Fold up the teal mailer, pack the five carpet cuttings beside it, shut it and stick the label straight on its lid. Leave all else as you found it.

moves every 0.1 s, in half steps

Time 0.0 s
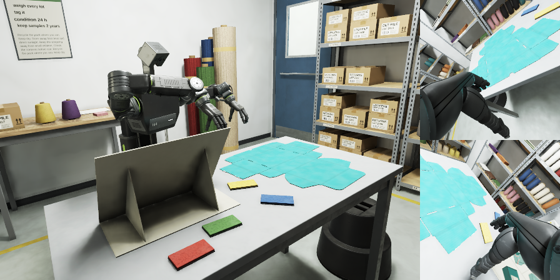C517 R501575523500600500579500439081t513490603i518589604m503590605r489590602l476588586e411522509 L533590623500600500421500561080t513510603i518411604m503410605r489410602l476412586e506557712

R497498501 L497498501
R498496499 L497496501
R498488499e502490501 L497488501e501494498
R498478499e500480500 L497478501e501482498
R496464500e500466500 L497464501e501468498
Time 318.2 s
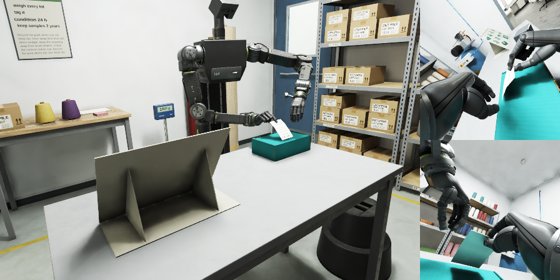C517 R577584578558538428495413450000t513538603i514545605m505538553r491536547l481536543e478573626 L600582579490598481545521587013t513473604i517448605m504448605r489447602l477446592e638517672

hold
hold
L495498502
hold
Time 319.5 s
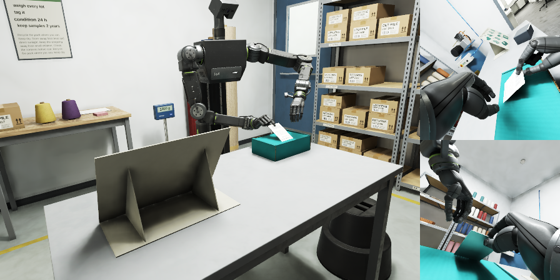C517 R575590581558538428495413450000t513538603i514545605m505538553r491536547l481536543e478573626 L600582579490598481545521586013t513473604i517448605m504448605r489447602l477446592e638517671

R487534514
R490532513
R493522510
R495512507
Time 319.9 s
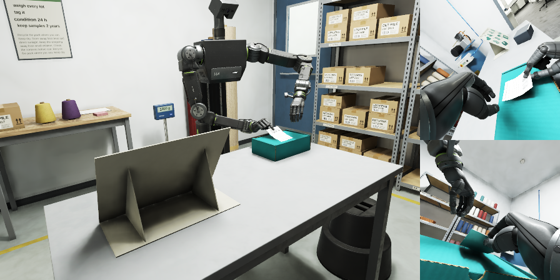C517 R574594582558538428495413450000t513538603i514545605m506538553r491536547l481536543e479573627 L600582579490598481545521587013t513473604i517448605m504448605r489447602l477446592e638517671

hold
hold
hold
R497500501499498502500 L488510493
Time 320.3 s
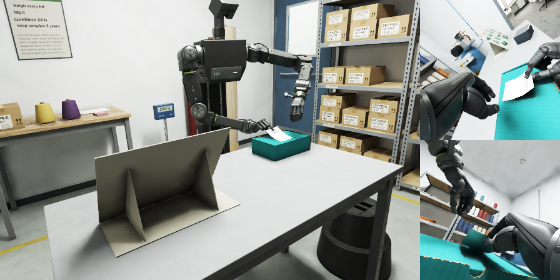C517 R574595583558538428495413450000t513538603i514545605m506538553r491536547l481536543e479573627 L600582579490598481545521586013t513473604i517448605m504448605r489447602l477446592e638517671

R497500501498496504500 L480524485
R496500500496496505500 L474534478501500498500
R496500500496494505500 L472540475
R495500502495494507500 L472540475e486526461
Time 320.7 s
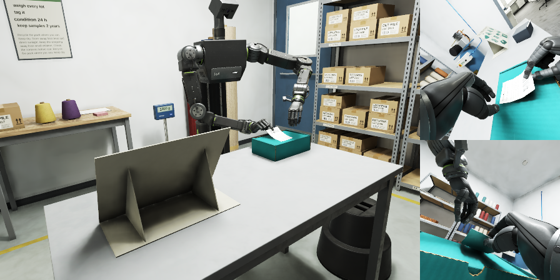C517 R574595583559539429499412452000t513538603i514545605m506538553r491536547l481536543e478573627 L596588575490598482546521587013t513473604i517448605m504448605r489447602l477446592e637520667

R495500502495494507500 L473538477
L478526484
L486514492
hold
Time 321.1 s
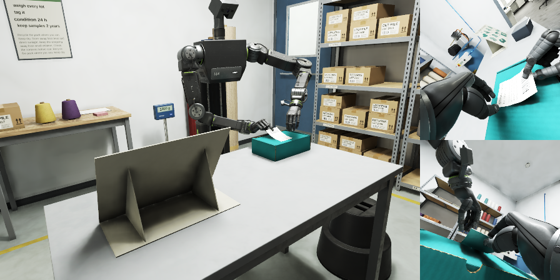C517 R573595583559539429502412453000t513538603i514545605m506538553r491536547l481536543e476573626 L593592573491598482546521587013t513473604i517448605m504448605r489447602l477446592e635523663

hold
hold
Rt505516492 L481508490508500497500
L464514478517500492500
L452522469520500489500
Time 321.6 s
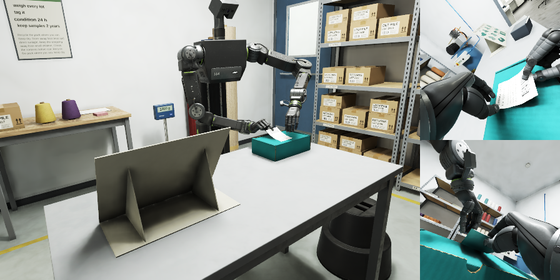C517 R573595583559539429502412453000t513538603i514545605m506538553r491536547l481536543e476573626 L591593572492599485546517587013t513473604i517448605m504448605r489447602l477446592e634525660

L451524468520500489500
L461526475515500491500
L474528485511500494500
L485530494
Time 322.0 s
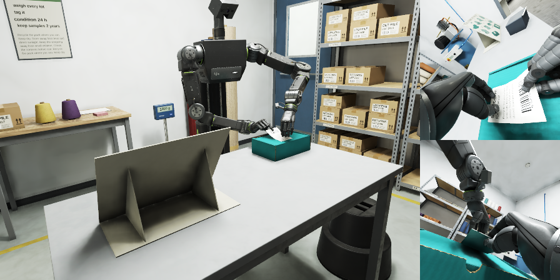C517 R573595583559539429502412453000t513538603i514545605m506538553r491536547l481536543e476573626 L585597567497600494547507588013t513473604i517448605m504448605r489447602l477446592e630528652

L492530499
L496522500
hold
hold
